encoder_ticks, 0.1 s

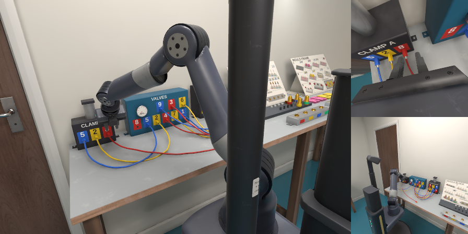R joints -33 32 77 -33 42 55, 600 257 93, 64 -2 -77, -4 -100 0, 32. Torso joints 343. Base. Camera -256 366 398, 85 -42 -33, -47 -88 -7
1669,2411,2925,1667,2526,2673,32,343,0,0,2048

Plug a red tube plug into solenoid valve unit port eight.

1669,2326,2986,1641,2590,2746,32,343,0,0,2048
